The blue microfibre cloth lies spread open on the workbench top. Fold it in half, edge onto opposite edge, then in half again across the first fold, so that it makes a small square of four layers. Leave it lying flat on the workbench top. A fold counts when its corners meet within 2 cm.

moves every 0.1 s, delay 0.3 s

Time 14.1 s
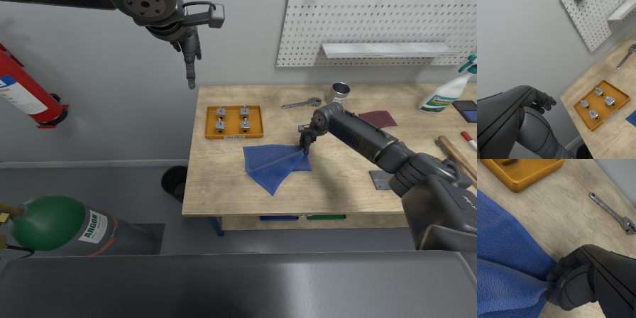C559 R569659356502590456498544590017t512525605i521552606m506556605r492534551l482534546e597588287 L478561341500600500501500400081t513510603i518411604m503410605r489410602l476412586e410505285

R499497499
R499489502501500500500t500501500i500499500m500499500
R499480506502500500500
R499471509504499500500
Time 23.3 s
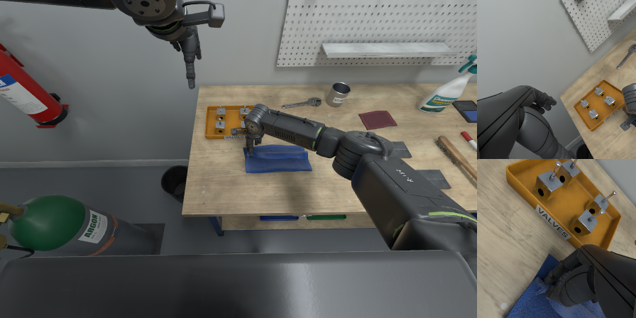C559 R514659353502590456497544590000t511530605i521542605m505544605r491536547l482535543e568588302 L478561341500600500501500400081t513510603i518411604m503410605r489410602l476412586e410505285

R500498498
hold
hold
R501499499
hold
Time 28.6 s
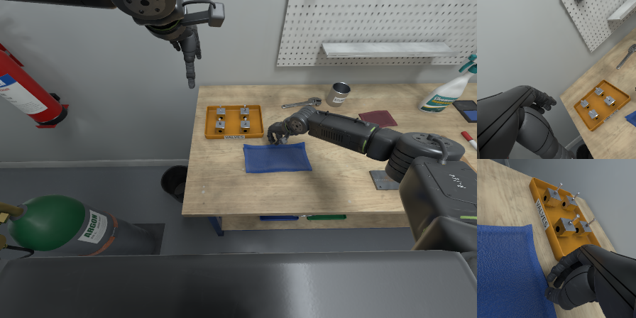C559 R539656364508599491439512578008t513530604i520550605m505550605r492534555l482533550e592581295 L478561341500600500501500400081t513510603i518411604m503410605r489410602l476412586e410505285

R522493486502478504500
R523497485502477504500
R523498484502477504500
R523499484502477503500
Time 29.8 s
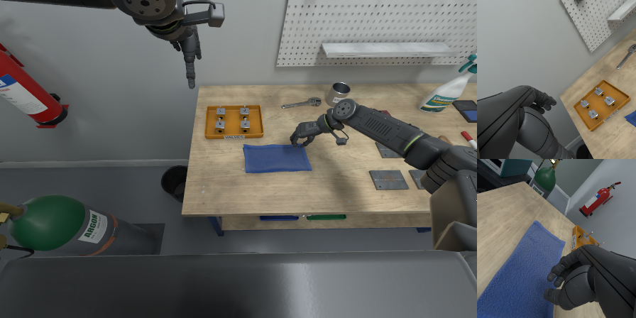C559 R561648352498600501401498514009t513528604i520551606m505551605r492534556l482533550e606579285 L478561341500600500501500400081t513510603i518411604m503410605r489410602l476412586e410505285

hold
hold
hold
R500499498
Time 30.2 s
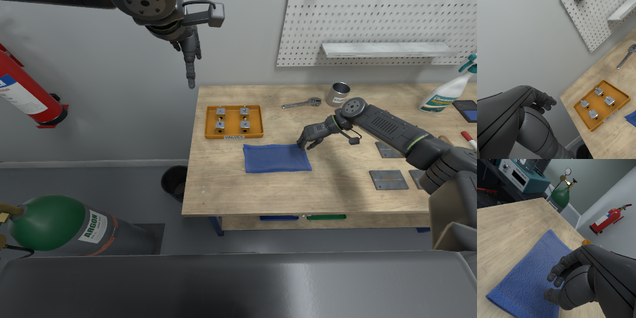C559 R566648349494600500400494497009t513528604i520551606m505551605r492534556l482533550e605580285 L478561341500600500501500400081t513510603i518411604m503410605r489410602l476412586e410505285

R500501498t500497500i500502500m500502500
R500512500t500492500i500508500m500508500
R500524501t500486500i500513500m500513500
R501533502t500485500i500515500m500515500
R501536502500499500500e475516512
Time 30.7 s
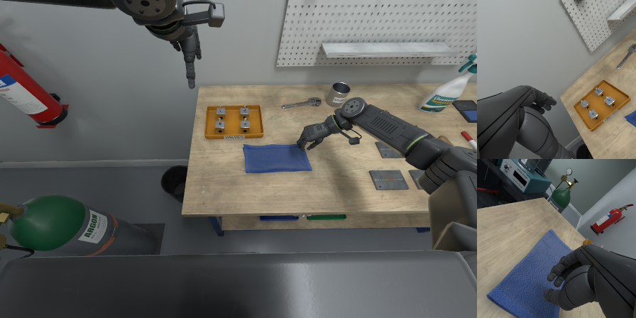C559 R566648349495600500400495497012t513527605i520551605m505552605r492534556l482533550e605580285 L478561341500600500501500400081t513510603i518411604m503410605r489410602l476412586e410505285

R500532501e476513512
R499525500
R499515499
hold
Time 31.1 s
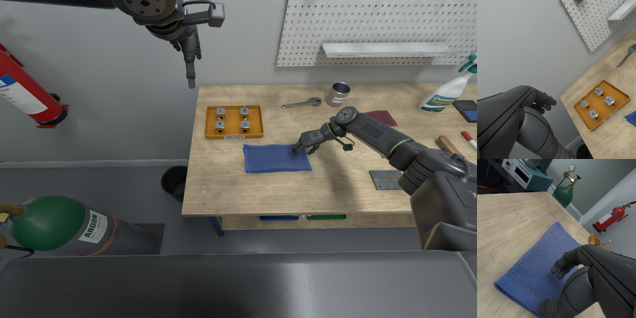C559 R566660350494600500400494496042t513512605i520567606m505567605r492534556l482533550e599585287 L478561341500600500501500400081t513510603i518411604m503410605r489410602l476412586e410505285

R500501498
hold
hold
Rt500503500i500497500m500497500
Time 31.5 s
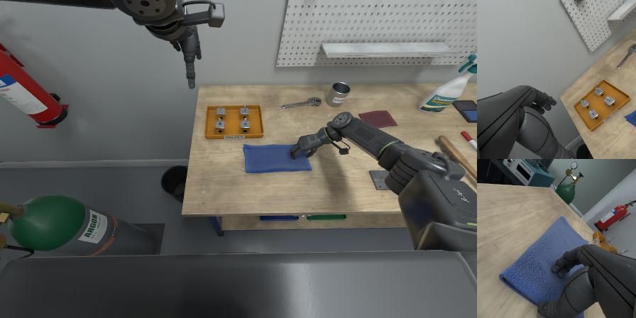C559 R566665350494600500400494496043t513511604i520567605m505568605r492534556l482533550e595587289 L478561341500600500501500400081t513510603i518411604m503410605r489410602l476412586e410505286

Rt500505500i500495500m500495500
hold
Rt500505500i500495500m500495500
Rt500504500i500494500m500495500
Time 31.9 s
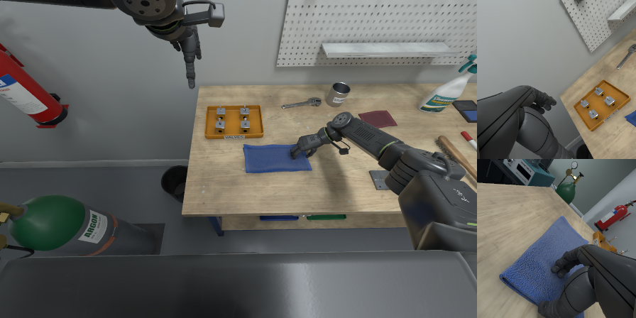C559 R566665350495600500400495496042t513512604i520567606m505567605r492534556l482533550e595587289 L478561341500600500501500400081t513510603i518411604m503410605r489410602l476412586e410505286

Rt500504500i500494500m500495500
Rt500504500i500494500m500495500
Rt500504500i500494500m500495500
Rt500504500i500494500m500495500
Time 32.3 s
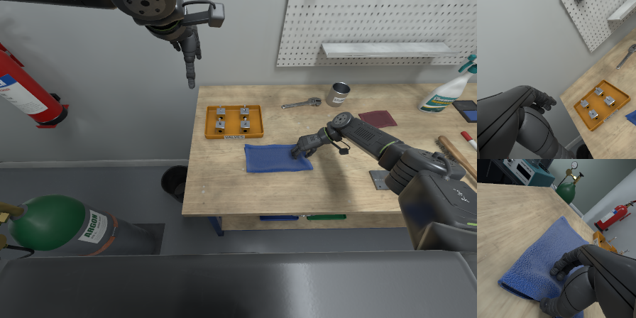C559 R567665350495600500400495496032t513516604i520561606m505561605r492534556l482533550e595587289 L478561341500600500501500400081t513510603i518411604m503410605r489410602l476412586e410505286

Rt500504500i500493499m500495500
Rt500504500i500493499m500495500
Rt500505500i500493500m500495500
Rt500505500m500495500
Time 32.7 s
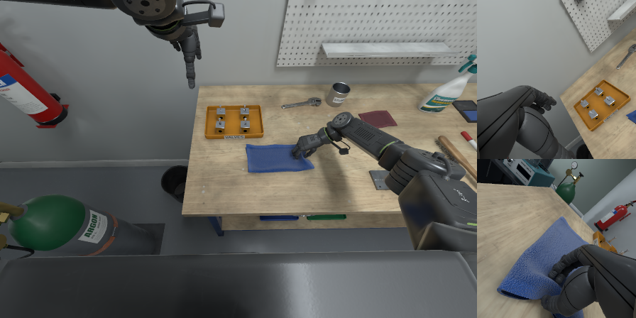C559 R566665350495600500400495496023t513520605i520555606m505556605r492534556l482533550e595587289 L478561341500600500501500400081t513510603i518411604m503410605r489410602l476412586e410505286

Rt500505500i500494500m500495500
Rt500505500i500493499m500495500
Rt500506500i500492499m500495500
Rt500507500i500493499m500494500
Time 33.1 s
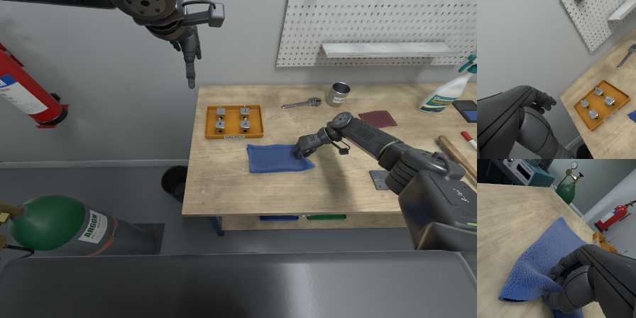C559 R566665350494600500400494496013t513524605i520549606m506551605r492534556l482533550e595587289 L478561341500600500501500400081t513510603i518411604m503410605r489410602l476412586e410505286

Rt500503499i499495499m499494500
Ri499498499m499493499
Rt500509498i498495498m499496498
Rt501514497i498494498m500496497r500500499
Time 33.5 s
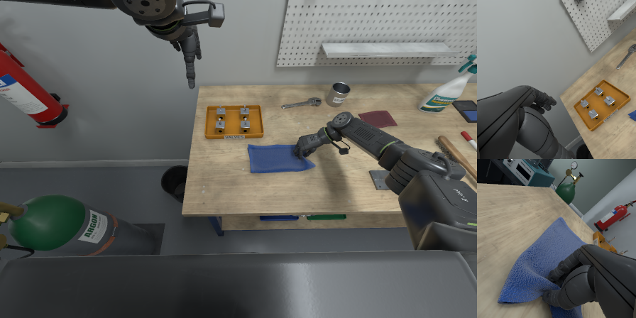C559 R566664351494600500400494496008t513525606i521544606m506547606r492534556l482533550e595587290 L478561341500600500501500400081t513510603i518411604m503410605r489410602l476412586e410505286

Rt501519495i498493497m500494496r500500497l501500498
R501500499t502521494i498492497
R499493498500500499500
R497484498r500500498l501500498
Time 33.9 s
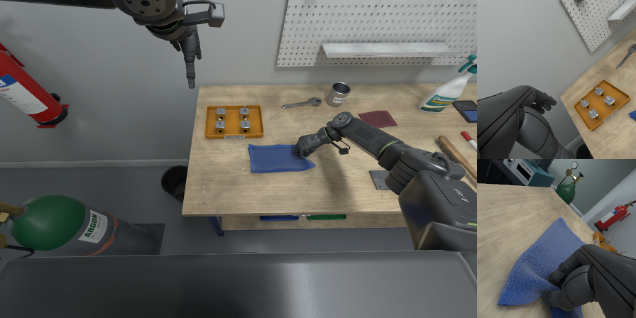C559 R566665351495600500400495496006t512524606i520542606m506545606r492534555l482533550e595587290 L478561341500600500501500400081t513510603i518411604m503410605r489410602l476412586e410505286

R492473498500500497500r500500498
R487467498500500496500m498493497r500500498l500500498
R481465497500500494500r500500498l500500498
R477467497500500492500r500500498
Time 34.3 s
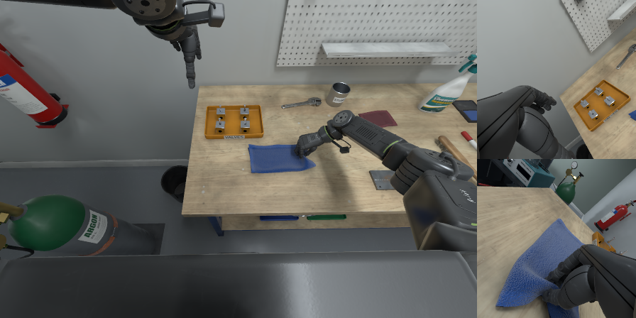C559 R566662350496600500400496496005t513526606i522542606m506545606r492534552l483533547e597586288 L478561341500600500501500400081t513510603i518411604m503410605r489410602l476412586e410505285

R475472498501500492500r500500498l500500498
R476478498501500493500r500501498l500501498
R484487498500500495500
R492494498
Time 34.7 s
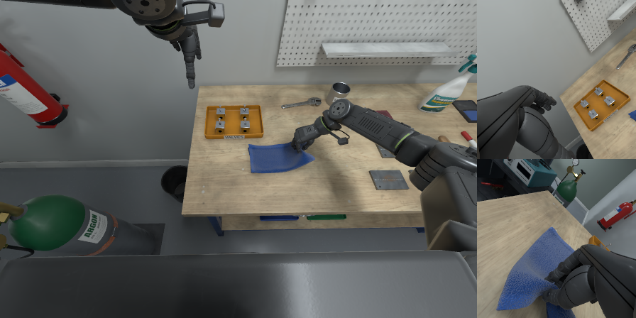C559 R561651350502600500400502496004t513526606i522542606m505544606r492533550l482533545e602580288 L478561341500600500501500400081t513510603i518411604m503410605r489410602l476412586e410505285

Rr500501499l500501499
hold
hold
Rr499501499l500501500
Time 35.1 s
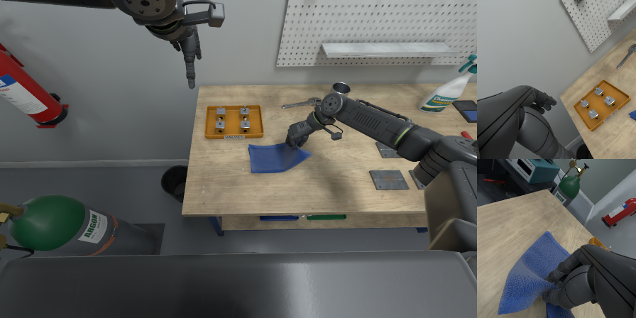C559 R555646350510600500401510496004t513526606i521542606m505544605r492534548l482534543e603577289 L478561341500600500501500400081t513510603i518411604m503410605r489410602l476412586e410505285

R498498499
R490494498501500497500
R478490498501500492500e492490511
R464489497501500487500e484488519
R453491497501500483500e473489526
R449500496501500482500e464494528
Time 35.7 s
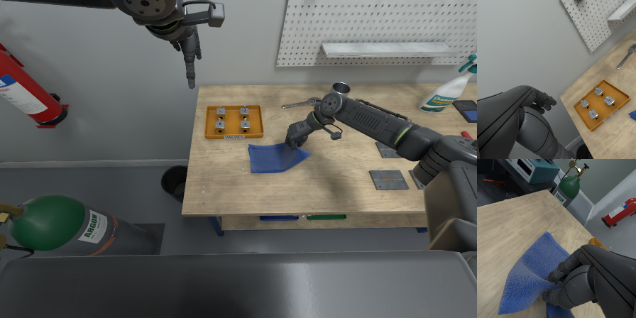C559 R554645350510599501401510496004t513526606i521542606m505544605r491536547l482535543e602577289 L478561341500600500501500400081t513510603i518411604m503410605r489410602l476412586e410505285

R449511496501500482500
R457522497501500485500m500494497
R467530497501500488500
R480531497501500493500
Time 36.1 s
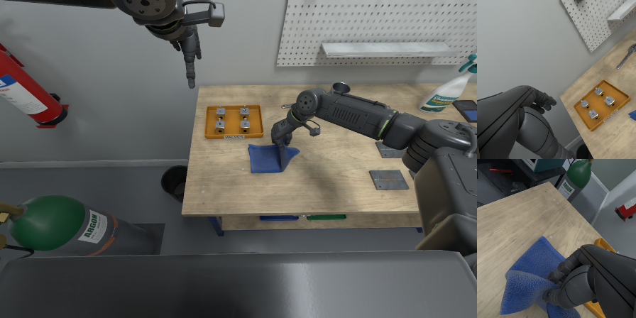C559 R540643349528596501404528496004t513526606i521541605m505543605r491536547l482535543e595573297 L478561341500600500501500400081t513510603i518411604m503410605r489410602l476412586e410505285

R490528498501500496500
R496519498
hold
hold
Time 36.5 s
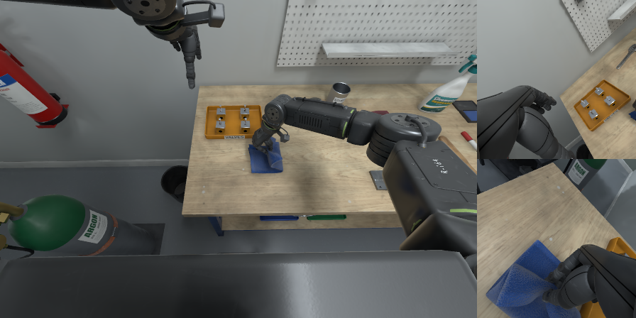C559 R528652348543590502410543496004t513525606i521541605m505543605r491536547l482535543e581577303 L478561341500600500501500400081t513510603i518411604m503410605r489410602l476412586e410505285

hold
hold
hold
Rt501516495i498496498m500498498
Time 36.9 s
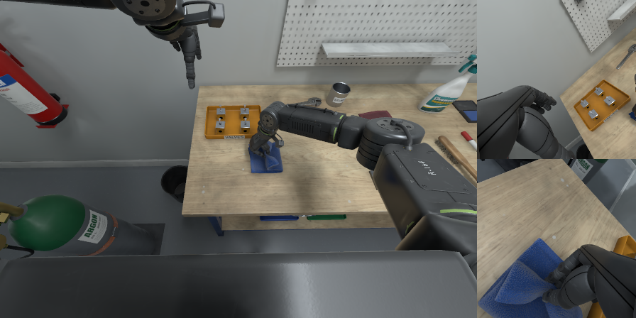C559 R527657348544590502410544497004t513525606i521541605m505543605r491536547l482535543e578579303 L478561341500600500501500400081t513510603i518411604m503410605r489410602l476412586e410505285

Rt500501499i501511502m501512501r500500501l500500502
Rt500483499i502528502m500526501r500498506l501497504
Rt500477499i500532501m500528501r500498507l501498506
Rt500477498i498529497m500524499
Rt500488499i497516497m500512499r500500504l500500503
Ri499507497
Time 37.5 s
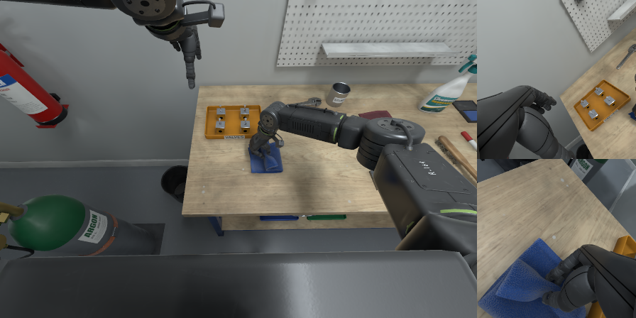C559 R527657348544590502410544497025t512519605i522555608m506559606r491534550l482534545e578579303 L478561341500600500501500400081t513510603i518411604m503410605r489410602l476412586e410505285

Ri500502500l500500501
R498493499
R495484498500500502500
R491474498500500503500
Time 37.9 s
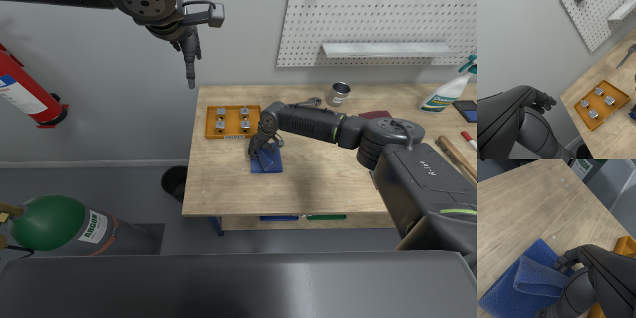C559 R527657348544590502410544497062t512502604i520577605m506576605r491534555l482533549e578579303 L478561341500600500501500400081t513510603i518411604m503410605r489410602l476412586e410505285

R489468497500500504500
R492468493499500508500e513487500
R497473487499500514500
R503482481499500519500
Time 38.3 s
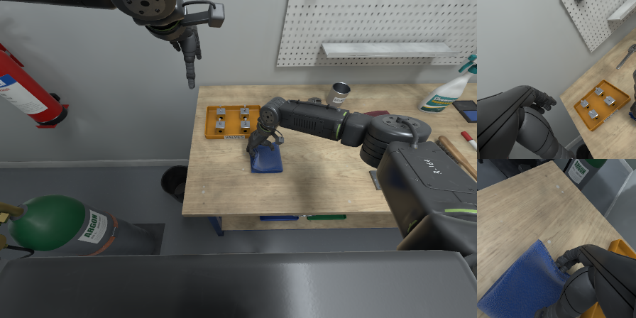C559 R525651348542591502409542497062t512502604i520577606m506576605r491534556l482533550e579577303 L478561341500600500501500400081t513510603i518411604m503410605r489410602l476412586e410505285

R509490477499500521500
R512496476498500522500
R513500476498500522500
R510501480499500518500
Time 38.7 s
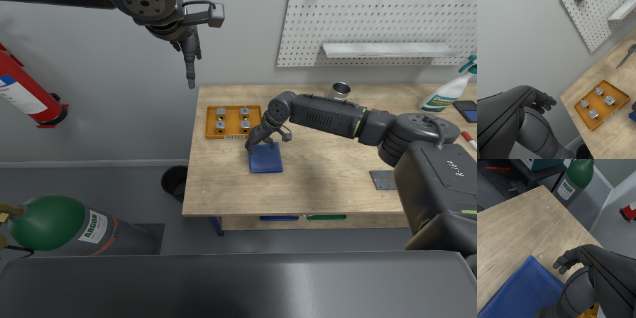C559 R523643344526597502404526496062t512502604i520577606m506576605r491534556l482533550e587574301 L478561341500600500501500400081t513510603i518411604m503410605r489410602l476412586e410505285

R506501488
hold
hold
hold
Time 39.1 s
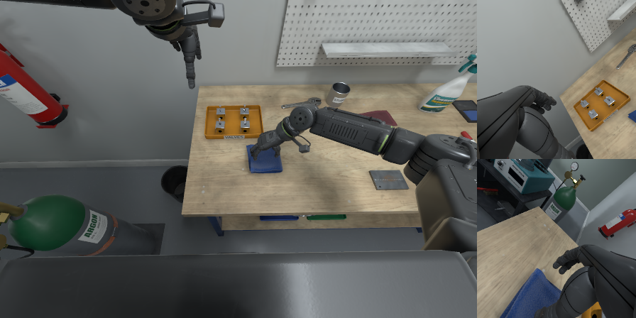C559 R526643337502600501400502496062t512502604i520577606m506576605r491534556l482533550e599578291 L478561341500600500501500400081t513510603i518411604m503410605r489410602l476412586e410505286

hold
R500509499
R500519499
R500530499
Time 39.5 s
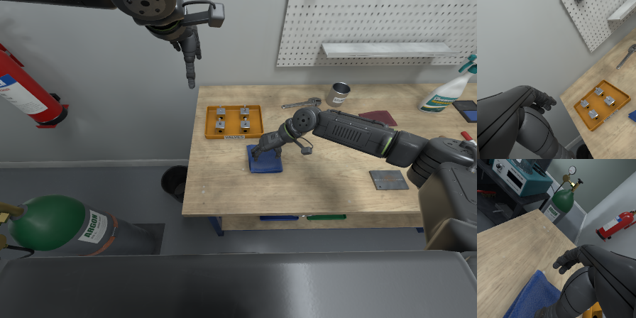C559 R527643336501600500400501496062t512502604i520577606m506576605r491534556l482533550e601579290 L478561341500600500501500400081t513510603i518411604m503410605r489410602l476412586e410505285

R499534499
R500534499
R500530499e488513501
R500525499e490510501
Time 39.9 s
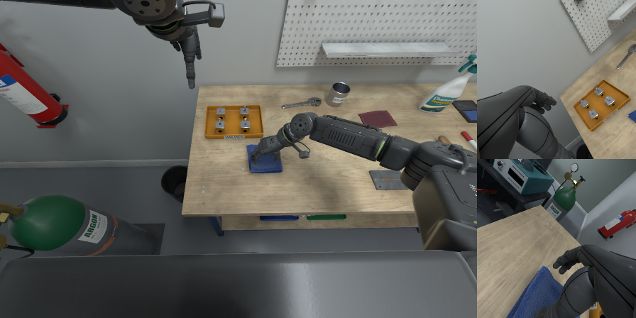C559 R527650336501600500400501496062t512502604i520577606m506576605r491534556l482533550e599582290 L478561341500600500501500400081t513510603i518411604m503410605r489410602l476412586e410505286

R500519499
R500511499
hold
R500501499
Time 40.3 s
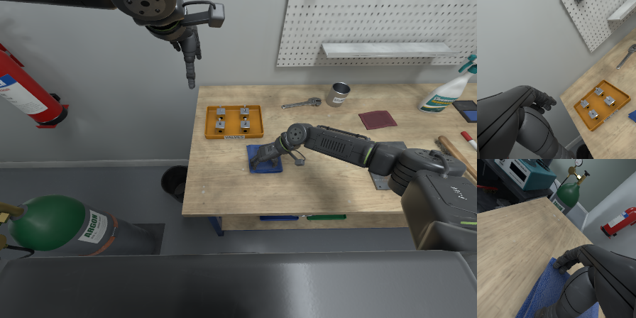C559 R527661336501600500400501496062t512502604i520577606m506576605r491534556l482533550e595587289 L478561341500600500501500400081t513510603i518411604m503410605r489410602l476412586e410505285

Ri500499499
hold
R500499499
R500490499i499500500
R500478499
R501468499
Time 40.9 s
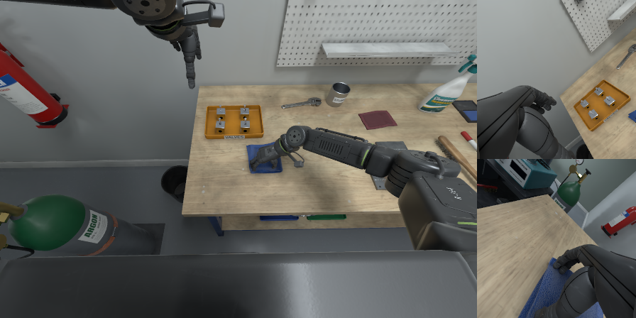C559 R527663336500600500400500496062t512502604i520576605m506576605r491534556l482533550e594588289 L478561341500600500501500400081t513510603i518411604m503410605r489410602l476412586e410505286

R503462499
R509459499i501500500
R517458499
R527460500e522477492
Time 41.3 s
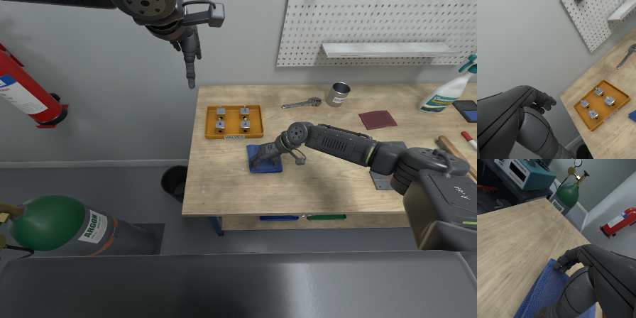C559 R527657336501600500400501496062t512502604i519576605m506576605r491534556l482533550e597585289 L478561341500600500501500400081t513510603i518411604m503410605r489410602l476412586e410505285

R535464500e523478489
R541466501e523479487
R542469501e522481485
R539472501
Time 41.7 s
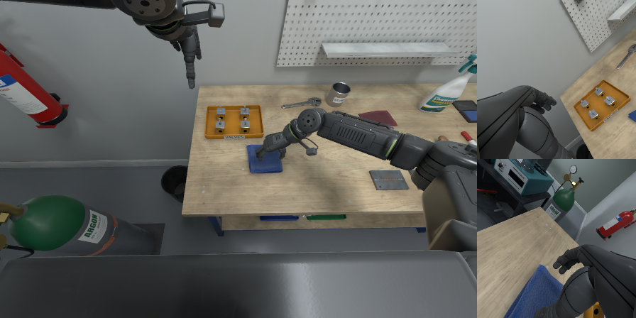C559 R532642336501600501400501496062t512502604i520576605m506576605r491534556l482533550e604578288 L478561341500600500501500400081t513510603i518411604m503410605r489410602l476412586e410505285

R532477500
R519485500
R508493499
hold
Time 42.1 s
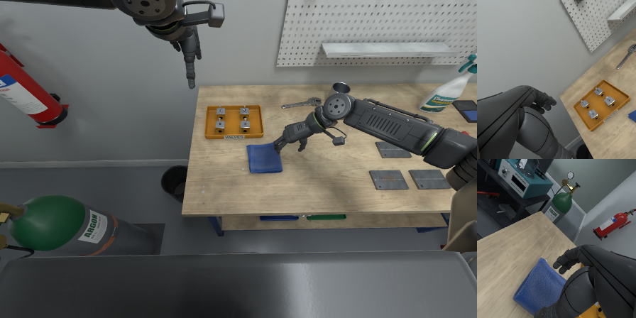C559 R545632337501600501400501496062t512502604i520576605m506576605r491534556l482533550e612571282 L478561341500600500501500400081t513510603i518411604m503410605r489410602l476412586e410505285

hold
hold
hold
hold
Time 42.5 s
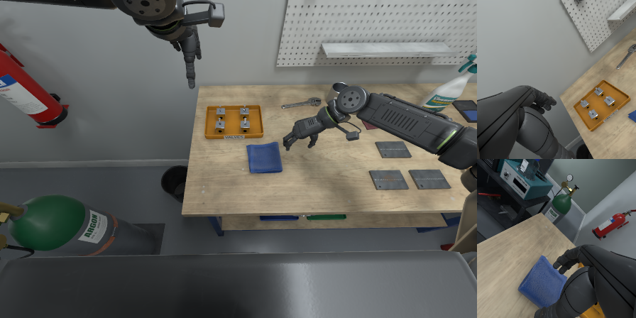C559 R551628337501600501400501496062t512502604i520576605m506576605r491534556l482533550e614569280 L478561341500600500501500400081t513510603i518411604m503410605r489410602l476412586e410505286

hold
hold
hold
hold
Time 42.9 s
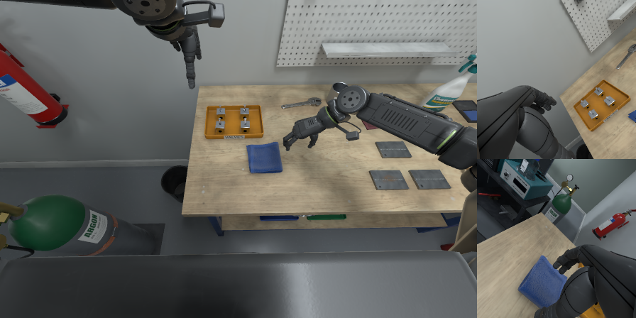C559 R551628337501600500400501496062t512502604i520576605m506576605r491534556l482533550e614569280 L478561341500600500501500400081t513510603i518411604m503410605r489410602l476412586e410505286

hold
hold
hold
hold
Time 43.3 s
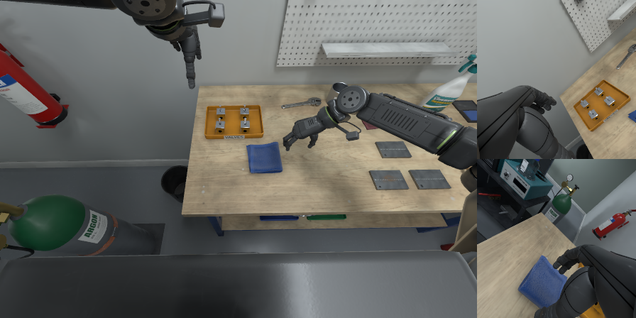C559 R551628337501600500400501496062t512502604i520576605m506576605r491534556l482533550e614569280 L478561341500600500501500400081t513510603i518411604m503410605r489410602l476412586e410505286

done
